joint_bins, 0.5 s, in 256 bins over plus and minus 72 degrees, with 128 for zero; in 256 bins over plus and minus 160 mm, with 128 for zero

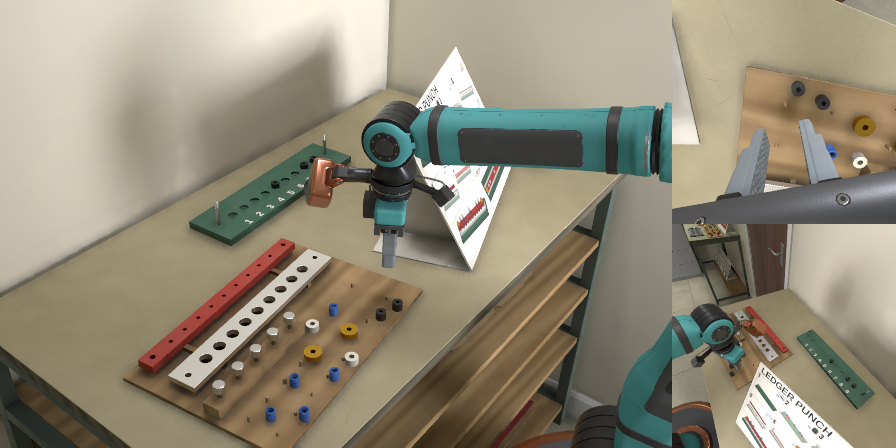R joints -15 -17 117 0 80 -16, 466 109 107, 1 -1 -100, -53 85 -1, 30. Base. Camera -144 1001 878, 53 -65 -55, -78 -63 0

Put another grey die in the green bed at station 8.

125 127 137 128 121 133 69 128 128 128
